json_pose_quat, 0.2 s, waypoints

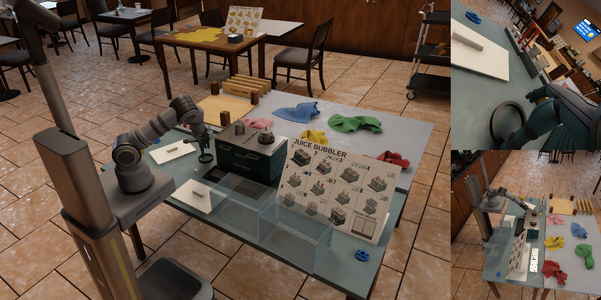R 518 46 45, 0 0 -100, 87 50 0, 81, tips 13 -10 103, 18 88 105, 3 89 105. Base. Camera -513 -961 1005, 64 54 -55, 61 -79 -7
{"arm": {"position": [0.518, 0.046, 0.045], "rotation": [0.001, -0.501, -0.866, 0.001], "gripper": 0.081, "thumb": [0.013, -0.010, 0.103], "index": [0.018, 0.088, 0.105], "middle": [0.003, 0.089, 0.105]}, "base": [0.000, 0.000, 0.000]}

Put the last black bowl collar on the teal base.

{"arm": {"position": [0.518, 0.046, 0.041], "rotation": [0.000, -0.501, -0.865, 0.000], "index": [0.018, 0.089, 0.104]}}
